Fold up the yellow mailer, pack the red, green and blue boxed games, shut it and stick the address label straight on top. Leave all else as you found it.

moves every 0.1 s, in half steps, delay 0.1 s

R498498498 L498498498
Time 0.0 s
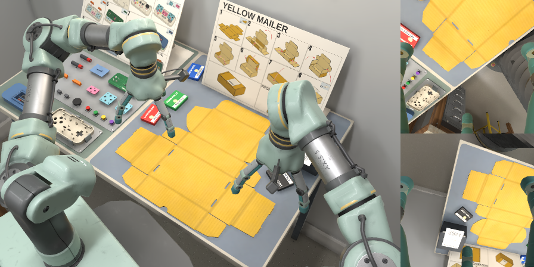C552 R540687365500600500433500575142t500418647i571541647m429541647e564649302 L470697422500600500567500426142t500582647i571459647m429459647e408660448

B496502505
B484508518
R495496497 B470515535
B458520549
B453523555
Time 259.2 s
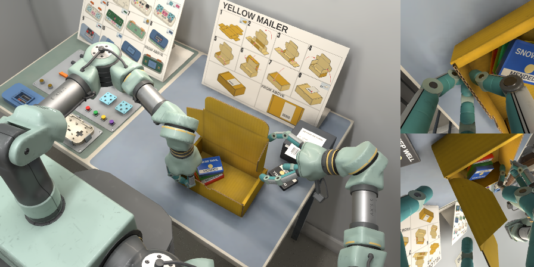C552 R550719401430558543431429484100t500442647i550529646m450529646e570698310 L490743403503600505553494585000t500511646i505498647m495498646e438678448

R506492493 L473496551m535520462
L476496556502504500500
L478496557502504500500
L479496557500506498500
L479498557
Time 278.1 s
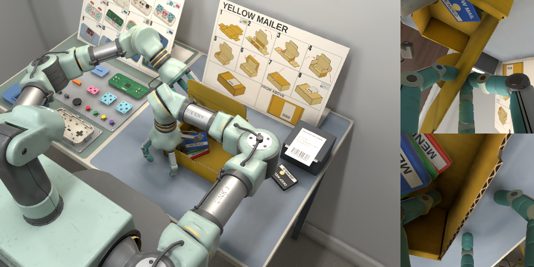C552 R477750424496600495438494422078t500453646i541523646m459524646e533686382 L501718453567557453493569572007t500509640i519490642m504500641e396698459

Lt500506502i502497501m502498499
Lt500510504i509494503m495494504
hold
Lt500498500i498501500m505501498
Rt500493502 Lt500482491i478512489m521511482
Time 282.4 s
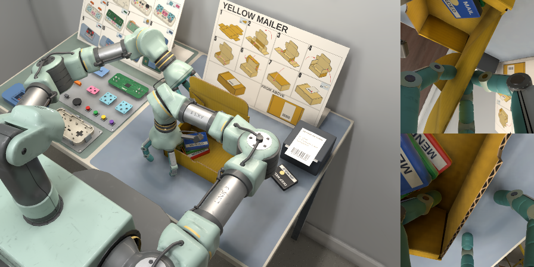C552 R477749424496600495438494422078t500454647i541523646m459524646e533686382 L504719452567557452493569572012t500514642i522488644m504500642e399698459

Lt500499500i497501499m504500498
Lt500487495i484509494m515508489
L500496498t500490496i485508495m508504493
L498496500t500505502i494503500m489494502
Rt500493501 L494496501t500515505i501499503m476485505
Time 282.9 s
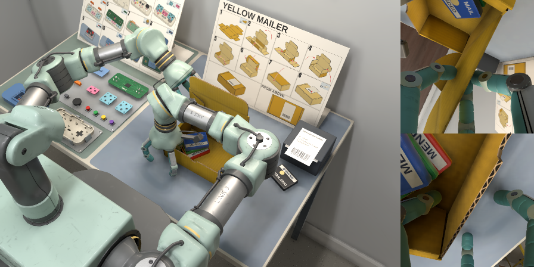C552 R477749424496600495438494422078t500454647i541523646m459524646e533686382 L504719452567557452493569572010t500512641i521489643m503500642e399698459

L494494501t500515504i503498503m474484505
L493494503t500509502m477486503
L493496505i502499502m489494501
Rt500494501 L490496506m498500500
L489496506t500499500
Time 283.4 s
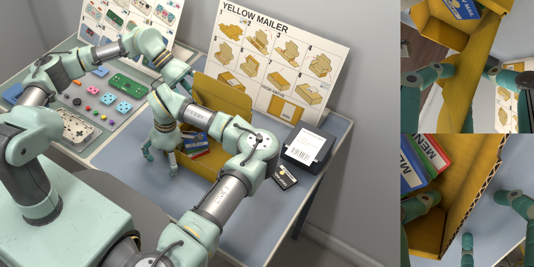C552 R477750424496600495438494422078t500453646i541523646m459524646e533686382 L503719453567557452493569572041t500528646i524486647m474484647e398697459

L486496507m503502500
L484496509i498501499
Lt500499501i497501499m501502500
Lm501502500
Rt500494502 Li497502499
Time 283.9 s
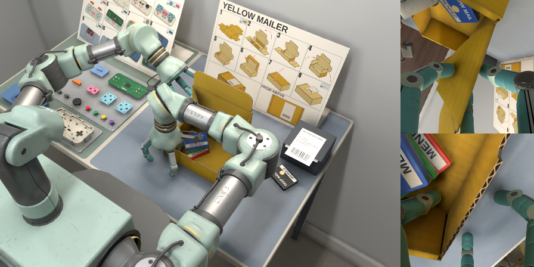C552 R477750424496600495438494422078t500453646i541523646m459524646e533686382 L500718454567557452493569572038t500526646i524486648m476486647e395697459

Li497502498
Lm501500500
L500498500t500503500i499500499m499498500
L489498506t500505500i503498499m496497500
L475498511m495496499
L459498520i503498499m497498499
R501516494 L447500527m499499500
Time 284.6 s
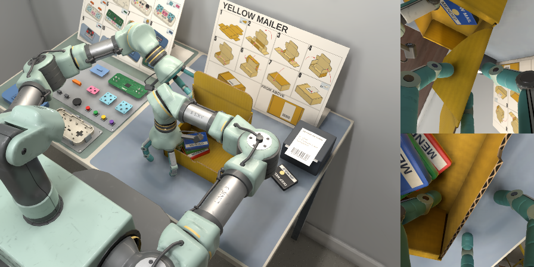C552 R477750424496600495438494422078t500454646i541523646m459524646e533686382 L497718456567557452492569572045t500531647i526485646m473485646e394697459

R501506494 L429496536i501499501
R501490494 L417490541
R501466496 L434490533
R501442496
R501418496t500502499 L492494498
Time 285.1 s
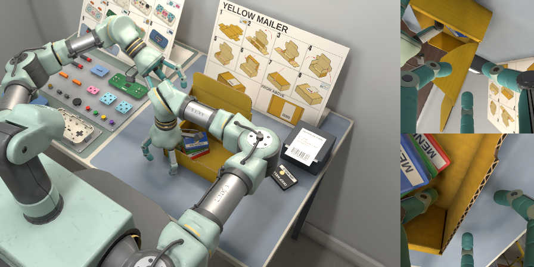C552 R477747424495600493438491422081t500448648i541523646m459524646e533685382 L482717464567557452493569572047t500531647i527484647m472484647e382695459

R501412494t500504499e498450502
R501416496t500504499
R498430498
R498452498
hold
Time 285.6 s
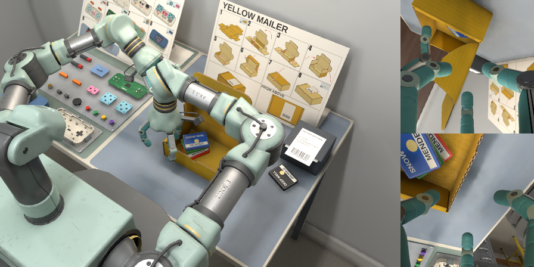C552 R477730423494600492438490422079t500452647i541523646m459524646e533674381 L482717464567557452493569572047t500531647i527484647m472484647e381695459

hold
L501498496
hold
hold
hold
R498498498 L499496496
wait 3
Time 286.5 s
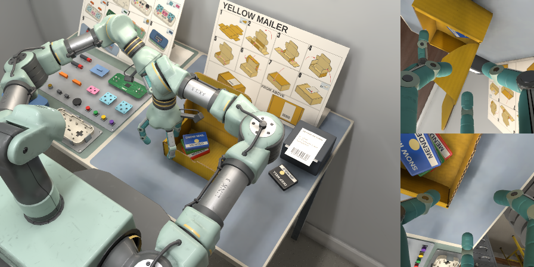C552 R477728423494599492438490422079t500452647i541523646m459524646e533672381 L482717464567557452493569572047t500531647i527484647m472484647e381695459

R527492459498526518500t500503500i497498501m503498501 L473458482503502503500t500503500i502499500m498499500
R556486420494552536500t500512500i490494501m510494501 L452424467509506504500t500512500i510495500m491495500
R582484393493572550500t500512500i490494500m510494500 L467408452532518511500t500519500i517490500m484491500
R590486388493574552500t500512500i489494500m511494500 L510422443553532518500t500524500i522487500m479488500
R599490401492574554500t500513500i489494500m511493500 L545434442571542523500t500518500i517490500m483490500
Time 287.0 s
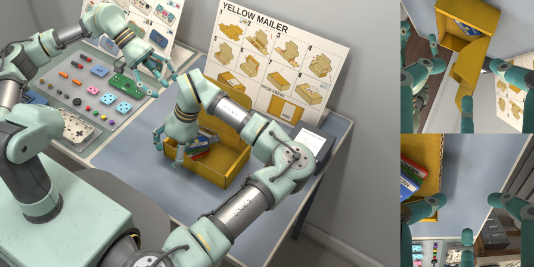C552 R485726411471596495421473445059t500463647i532519647m468519647e548681368 L476706459562565455495560580073t500545647i538478647m462478647e376689459

R610496415491574553500t500513500i489494500m511494500 L557440445576544525500t500511499
R617500425491574553500t500513500i489494500m511493500 L557442445580546526500
R615502431491574551500t500504498i495497498m505497498 L555442444581546524500
R609510448493574552500t500515494i482489491m518489491 L555444442581546524500
R604522475493574552500t500503499i497498499m504498499 L555444442581546524500
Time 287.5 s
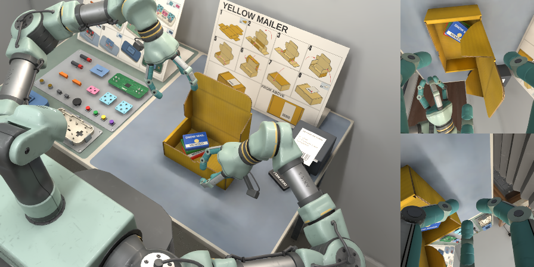C552 R509725394438576517422438495027t500479646i519511646m482511646e568701325 L488694447536592486521506598103t500560646i551470647m449470647e397663459

R595540516491574551500t500513495i485491492m516491492 L560448448576544525500
R581552550492570547500t500496503i505503504m495503504 L567450457571540523500
R539548564495550534500t500504499i494497498m506497498 L586458482552528515500
R499532559t500512494i485491490m515491490 L605464508533518509500
R479512540t500496502i505503503m494503503 L615472535516508503500
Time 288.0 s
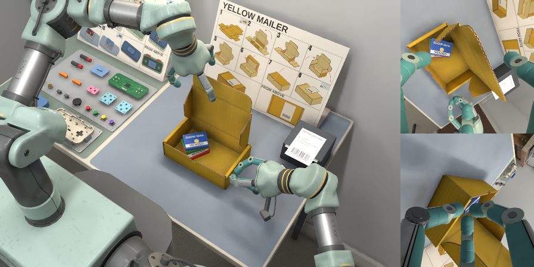C552 R526734400431555547455416530006t500487644i509505643m492505643e565713303 L504683439522594528550465579104t500560646i552470647m449470647e421637444

L612482549506504501500
L594498555
L573516553
L539542535
L515556517
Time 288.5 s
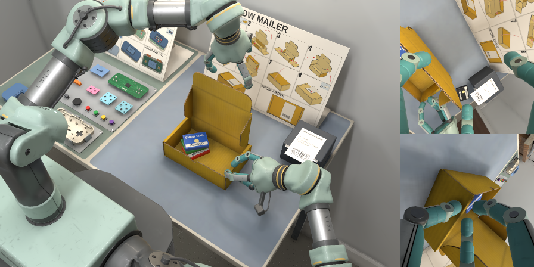C552 R524735404431554548455416531019t500482646i515508646m485508646e565716307 L526682450521593531553463576104t500560646i552470647m449470647e442638433

L497546503
hold
L495504497
L497498497
hold
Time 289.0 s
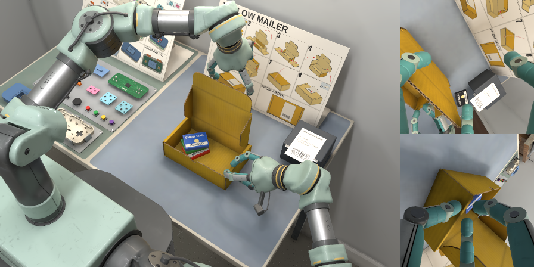C552 R524735404431555548455416531019t500482646i515509646m484508646e565716307 L527690451522593531553462576104t500560646i552470647m449470647e444643435

hold
hold
R496498501 L496498501
R494498501 L493498503
hold
R496496501
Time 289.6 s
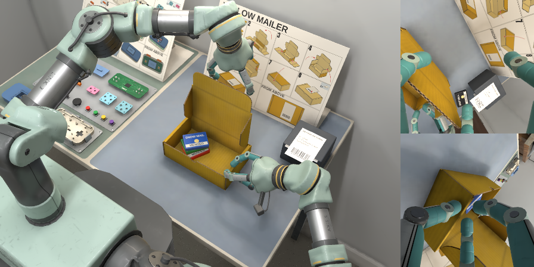C552 R524735404431555548455416531019t500482646i515509646m484508646e565716307 L527690452522593531553462576104t500560646i552470647m449470647e444643435

hold
hold
hold
L496468499t500504501i504498500m496498500
L493442496t500510501i509495500m491495500
L469434473t500509500
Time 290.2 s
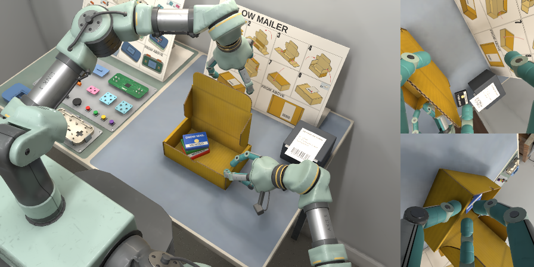C552 R524735404431555548455416531019t500482646i515509646m484508646e565716307 L527687452522593531553462576108t500563647i553469647m447469647e443643435

L440454446
L407476429
L387494424
L376510430
L375524436495500503500
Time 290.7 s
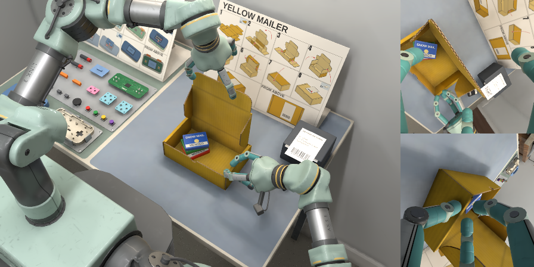C552 R524735404431554548455416531019t500482646i515509646m484508646e565716307 L511680440522592532553461576123t500570647i560465647m440465647e432634437

R500504500 L384544442488500508500
R500508502 L396566449481500512500
R500514502 L410590454473500519500
R500516502 L419606458468498524500
R498518500 L425614459466498525500
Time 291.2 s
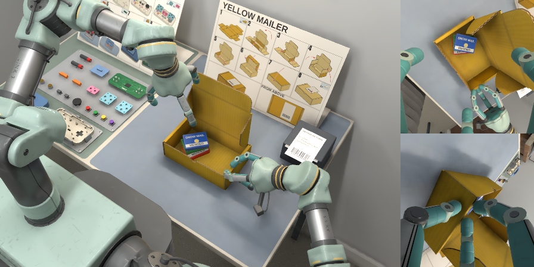C552 R524737405431554548455416531020t500482646i515509646m485509646e564716307 L487694427515597521555474579123t500570647i560465647m440465647e416638446

R498516500 L427616460466500523500
L436614466469500520500
Ri501496500m499496500 L450610477474500517500
Ri500495500 L473606492483500511500
Ri500494500m499494500 L493598505
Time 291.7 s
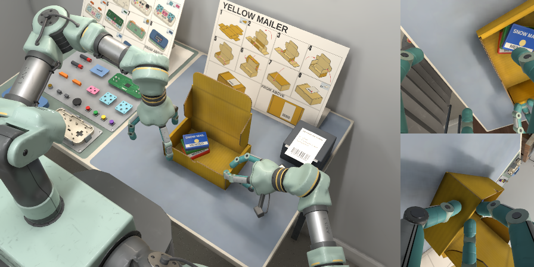C552 R524738405431554548455416530023t500482646i515514647m485513647e564717307 L473720420499600498557502582123t500570647i560465647m440465647e413657455

Ri500493500m499493500 L503566507
Ri500492500
Ri500491499m499492500 L500504502
Ri500491499m499491499
Ri501490499
Ri501489499m498490499
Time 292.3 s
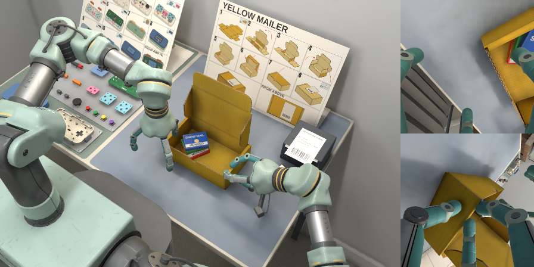C552 R524738405431554548456416530022t500482646i515512647m485512647e564717307 L473731420498600496557505582123t500570647i560465647m440465647e414666457

Rm498490499
Ri501489498m498490499 L500498500
Ri501489498m498490499 L502498500
Ri501489498m498490499
Ri501489498m498490499
Rm498490499
Ri501489498m498490499
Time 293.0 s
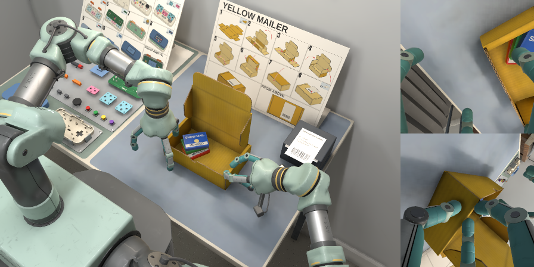C552 R524738405431554548456416530020t500482646i515510646m485510647e564717307 L474731421498600496557504582123t500570647i560465647m440465647e414666457

Ri501488499m498490499 L498498500
Rm498489499 L498512500
L500536498
L500558498
Rm498490499 L500566498
L500562500
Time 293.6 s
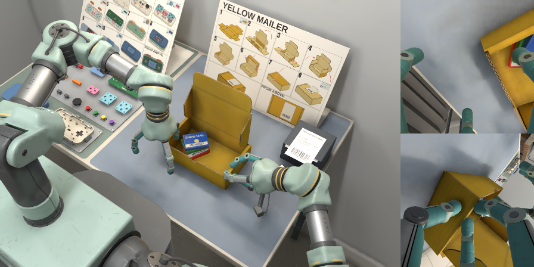C552 R524737405431553548456415530020t500482646i515509647m485509647e564717307 L474736420498600496557505582123t500570647i560465647m440465647e415670457

Ri502488498m497490499 L500552500
L500540500
L498526500
L500516502
L505506503
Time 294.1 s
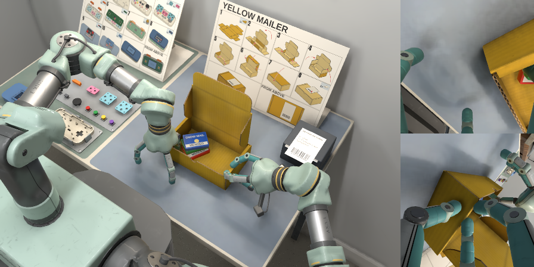C552 R524737405431553548456415530020t500482646i515509647m485509647e564717307 L474747420498600496557505582123t500570647i560465647m440465647e416677458

L512500501
L519498496
L522498493
L523498489
L523498489
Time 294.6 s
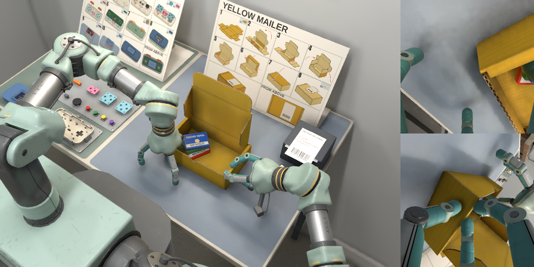C552 R524737405431553548456415530020t500482646i515509647m485509647e564717307 L477748420498600496557504582123t500570647i560465647m440465647e418678457

L523498487
L523498489
L523498489
Rm496490498 L515496489
L504494491
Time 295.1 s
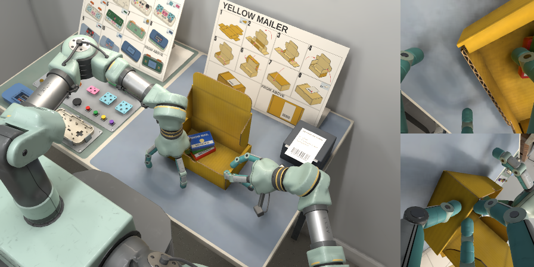C552 R524737405431553548456415530020t500482646i515509647m485509647e564717307 L482748417498600496557505582123t500570647i560465647m440465647e424678455

Rm496490499 L496480491
Ri503489498 L490460490
L490436490
Ri503489499 L491414492
L493404496
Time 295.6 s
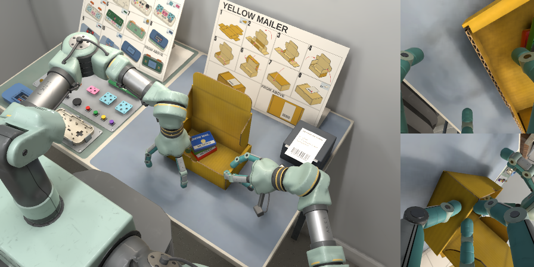C552 R524737405431553548456415530020t500482646i515509646m484509646e564717307 L482742415498600496557504582123t500570647i560465647m440465647e425675454

L496404499
L496426499
L498458500
hold
hold
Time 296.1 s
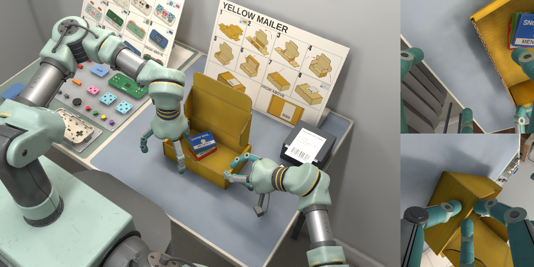C552 R524737405431553548456415530020t500482646i515509646m484509646e564717307 L481725415498600496557504582123t500570647i560465647m440465647e423663453

hold
Ri503489499m497491500
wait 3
R498516500 L519458516512500492500t500493500i494504500m506504500
R498518500 L539416535524500485500i492505500m508505500
Ri503488499 L557382547534500477500i497502500m503502500
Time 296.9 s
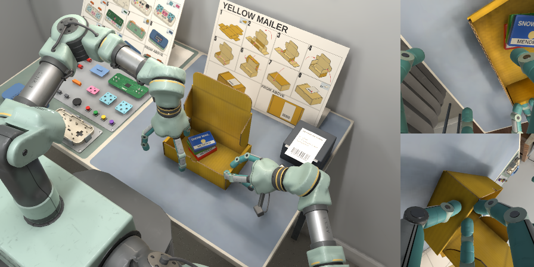C552 R524737405431553548456415530020t500482646i516509647m485509647e564717307 L483721416500600500557500582117t500567647i557467647m443467647e423662453

R498518498i503488499 L559380550534500477500i497502500m504502500
L559380550534500477500i498501500
L560384552533500479500t500499500
L570394556527500481500t500499500i500499500m500499500
L581406561519500486500t500491501i489506500m511506500
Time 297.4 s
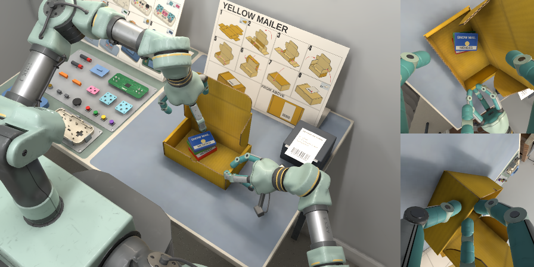C552 R524737405431553549456415530020t500482646i516510647m485509647e564717307 L497695428517595525554470579107t500563647i553470647m448470647e424641445

Rm496490499 L592422567512500492500t500497500i499500500m500500499
L597436570t500491500i489507500m512507500
L593460573502500498500t500503500i504498500m495497500
L583482571t500503500
Ri503487498 L566508565
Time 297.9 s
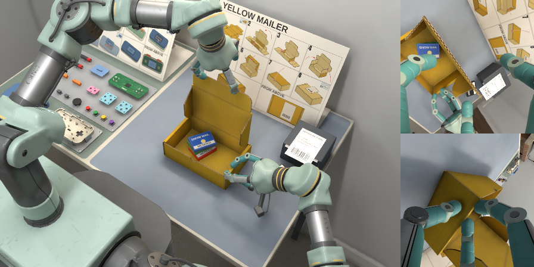C552 R524737405431553549456415530021t500482646i516510647m484510647e564717307 L518680443521593531553463576094t500557647i547473647m453473647e435635435

L552526554i503498499
L530546533
L510556510
L487544483498500500500
Ri502486498 L470522461495500503500
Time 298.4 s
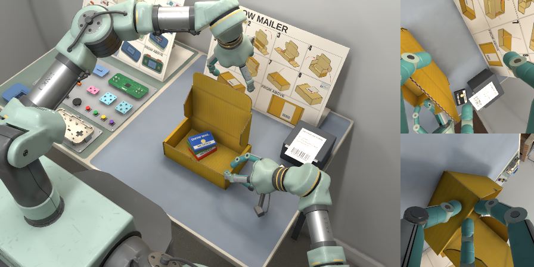C552 R524738405431553548456415530021t500482646i516510647m485509647e564717307 L527688452521593531553462576103t500560647i552470646m448470647e444641433

L454506439493500503500e473496519
L446508421493500505500e470494518
L439520413493500505500e469500522
Rm496489498 L437532411492500507500
L442540420490500506500
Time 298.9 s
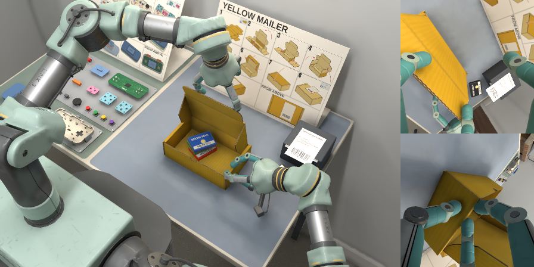C552 R524737405431553549456415530020t500482646i516510647m484509647e564717307 L516692436519594527553467578103t500560647i552471646m448470647e438641438

L450544430490500506500i501499500
L457546442492500507500
Ri503486499m497489499 L464544449m500499499
L475532466
L487516483498500500500m500498499
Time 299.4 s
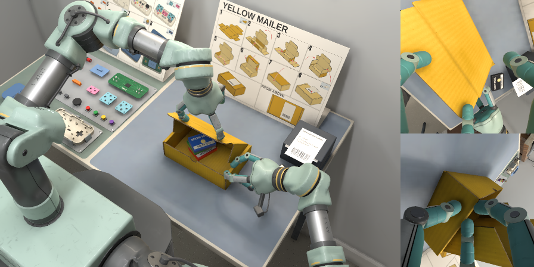C552 R524738405430553548456415530020t500482646i515510647m484509646e564717307 L506702422515596523555473579103t500560647i552471646m448471647e435644441

Ri503485498
Rm497489499 Li500496500m499496500
hold
L498502500i500495500m499495500
L493512492
L487522485i500495500m499495500
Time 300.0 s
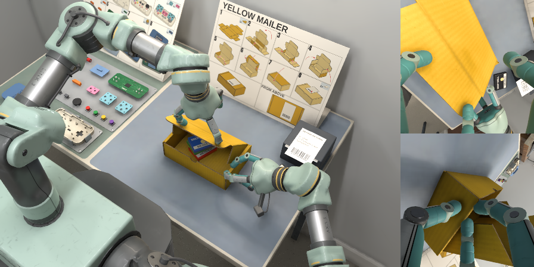C552 R524737405430553548456415530020t500482646i515509647m484509646e564717307 L506703421515596522554473579102t500560647i552472646m449472646e435645442

L482532478
L483536476i500494501m499494501
Rm496489500 L483542476
L483548476i500494500m499495500
L483554476
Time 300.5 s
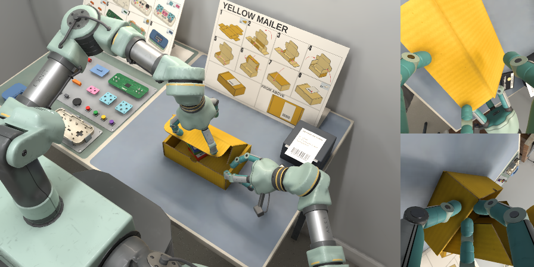C552 R524737405430553548456415530019t500482646i515509646m485509646e564717307 L503709417515596522554473579105t500560647i552470647m448468647e436649443

Ri504486498m496490499 L484552478m500502500
L489536485i500500499m500504500
Rm496489499 Li500503500m501504500
L498504500i500504500
Lt500498500
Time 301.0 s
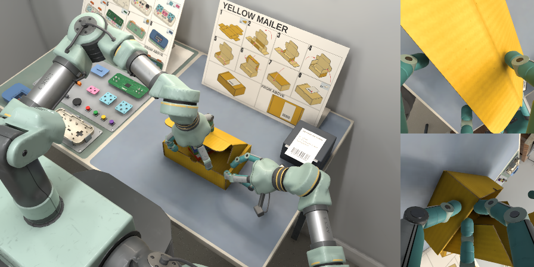C552 R524737405431553548456415530020t500482646i516509647m484509647e564717307 L500718412516596522554473579106t500561647i552467646m447469647e437654444

hold
R498518500497500497500
R498514498 L499494504t500498500
R498508498 L500488508t500497500
R498504498 L500488508
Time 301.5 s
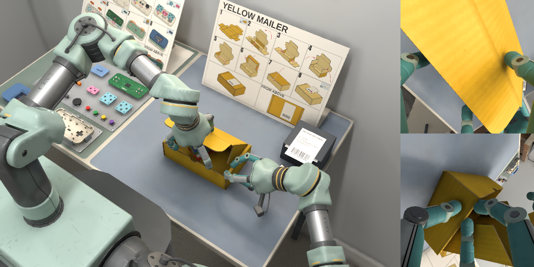C552 R524737405431553548456415530020t500482646i516509647m484509647e564717307 L500718413516596522554473579105t500561647i552470647m448470647e437654444

R498498498 L499492504
R503496495m496491498 L498496500
R508494490
R511496488i503490499m496494499 L497500495
R510496490 L495502495
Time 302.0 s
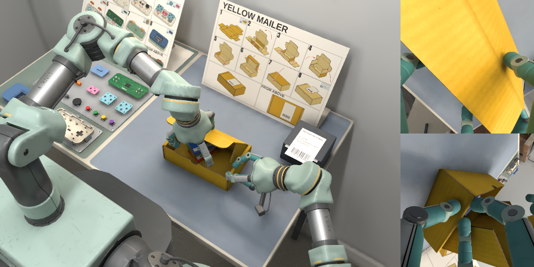C552 R525736404431554548455416531020t500480647i517503646m483504646e564716307 L500717414515596522555473579104t500560646i552470647m448470647e437653444

R508496493i502494500 L491506492498500502500t500499500
Rt500503499i502496500m497496499 L488510489
Rt500504499i502498500 L486512487
Ri502499500m498497499 L487514485498498502500
Rt500504499i502500500m498498500 L487516485
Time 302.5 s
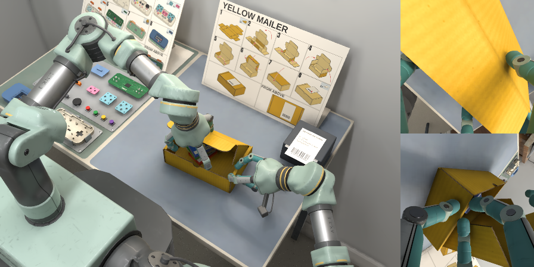C552 R526736403431555547455416531021t500480647i517502646m482504646e565715306 L499718412515596521555474579106t500563646i552470647m448470647e437654444

Rt500504499i502500500m499498500 L488516487495500503500t500493501
Rt500504499i503499500m499499500 L490514492t500490502
Ri503499501 Lt500487502
Ri503500501m499500500 Lt500485502
Rt500504499i503501501m499501500 Lt500483502
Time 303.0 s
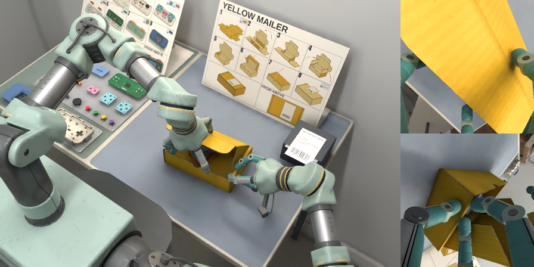C552 R526736403431555547454417531019t500482647i517504646m484505647e565715306 L498720410516596521554474580110t500568645i552470647m448470647e437655444

Ri502501501m499502500 Lt500482502
Ri502502501m498503500 Lt500482502
Rt500503498i501502501 Lt500481501
R498494502i501503501m497503500 Lt500481501
R498492502502500500500i501503501m496503501
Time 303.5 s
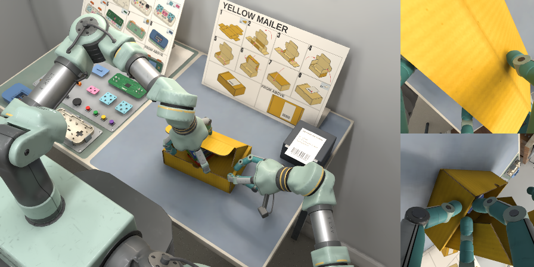C552 R526736403431555547454417531018t500483646i517507647m487507646e565715306 L498720410516596521554473580106t500562647i552470647m448470647e437655444

Ri500503500m495504501 Lt500484500
R500492502m494504501
Rt500502500i498500500
Rm492504502
Ri499499500m492504502 Lt500488500
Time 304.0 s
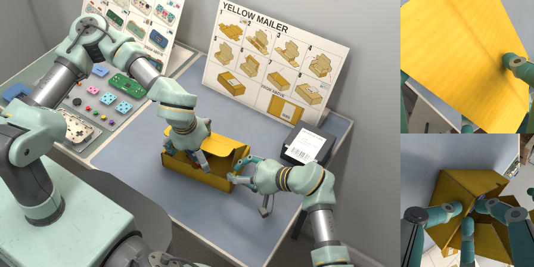C552 R526737403431556546454417531017t500484646i516509647m488508645e565715306 L498720410516596521554473580103t500558646i552470647m448470647e437655444

Rt500500501m491504502 Lt500489501
hold
Rm490504503 Lt500490501
Rt500499501
Rm489505503 Lt500490501
Rt500499501m489505503 Lt500490501
Rm488505503 Lt500491501
Rt500499501
Rm487506503
Rt500499500 Lt500491500
Rt500499500
Rm488506503
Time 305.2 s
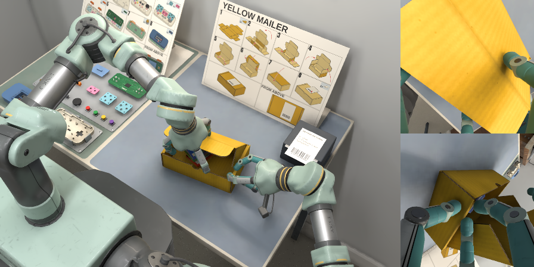C552 R526737403431556546454417531020t500481647i516509647m485508646e565715306 L498720410516596521554474580104t500560647i552470647m448470647e437655444

Rm488507503
hold
Rt500501500
Rm490508503
hold
Rt500502499
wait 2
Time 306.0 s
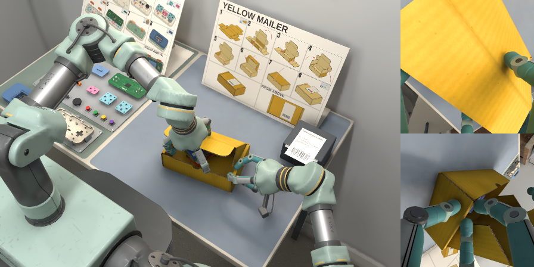C552 R526737403431555546454417531021t500481647i516509647m484508646e565715306 L498720410515596521554474580104t500560646i552470647m448470647e437655444

Rm491508504
Rt500502500 L495508495
Rt500503500
Rt500502500i498499500m496506503
Rt500500499i495497499m504500500 L497502497
Rm506498499 L500496500
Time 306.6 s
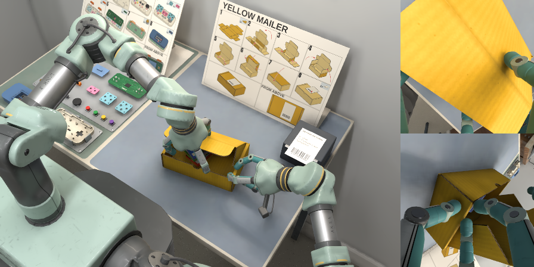C552 R526737403431555546454417531021t500481647i516509647m483508647e565715306 L498720410515597521554474580104t500560646i552470647m448470647e437655444

Ri495497500m507498499 L503490503t500491501
Ri496498500m506498500 L507486506497500503500
Rt500500501i496498500m505498500 L507482508t500496501
Rt500500501i495498500m505498500 L507480508t500499500
R499496496t500499500i495498500m505497500 L505482505t500501500
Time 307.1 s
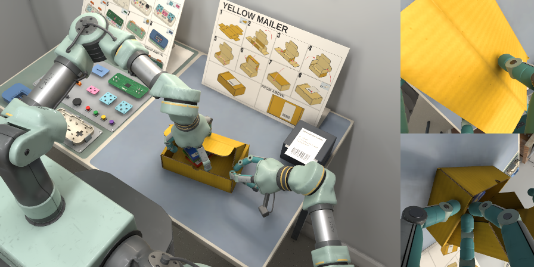C552 R527736403431555547454416530011t500481647i509505647m491505647e565715306 L499718411513597520554476580099t500553648i552470647m448470647e437654444

R503494495i495497500 L503484505t500502499
R512486492t500508497i492495495m508495495 Lt500503499
R520480492t500510497i491495494m509495493 Lt500503499
R524476495t500500501i498500499m503499499 Lt500503500
R523478499t500501501i498501500 Lt500502500
